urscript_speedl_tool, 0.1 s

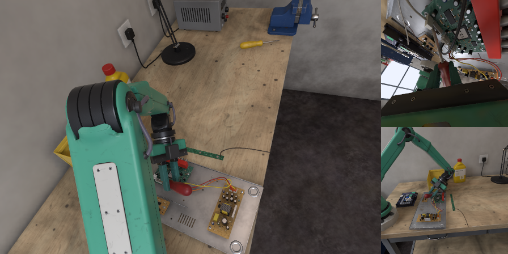R -150 592 265, 6 65 -76, 72 50 48, 21. Camera 658, -13 78 61, 99 16 0

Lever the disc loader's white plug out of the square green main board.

speedl(in_tool([0.040, -0.015, -0.012, -0.08, -0.04, 0.08]), a=5)
rq_move(255)
